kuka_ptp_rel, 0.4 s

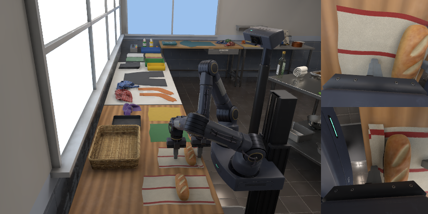R joints -38 36 -1 136 -38 25 -16, 257 -52 14, 0 0 -100, 100 0 0, 0. L joints -4 63 44 99 -65 65 -9, 403 -46 14, 0 0 -100, -100 1 0, 0. Torso joints 490. Base. Camera 613 1289 905, -8 -92 -39, -100 7 2

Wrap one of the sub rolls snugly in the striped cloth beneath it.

R: PTP_REL {A1 0.14, A2 0.16, A3 -0.07, A4 -0.12, A5 -0.08, A6 -0.07, A7 -0.11}
L: PTP_REL {A1 -0.07, A2 0.54, A3 -0.47, A4 -0.13, A5 -0.42, A6 -0.47, A7 0.11}
